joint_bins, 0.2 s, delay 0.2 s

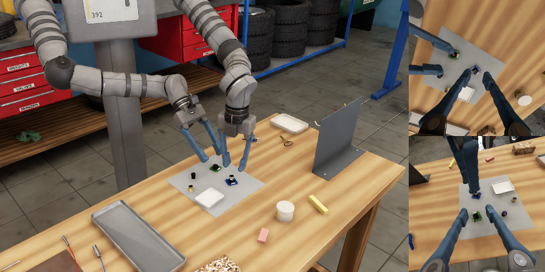R joints 58 -4 -101 81 31 -79 108, 544 210 777, 71 29 -64, 37 -93 0, 46. L joints 49 23 -39 67 86 -123 -159, 630 253 788, 0 0 -100, 71 70 0, 31. Camera 1438 -107 1414, -81 27 -52, 32 95 0

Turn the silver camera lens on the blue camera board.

128 129 127 126 127 132 127 94 127 124 127 121 119 138 117 64
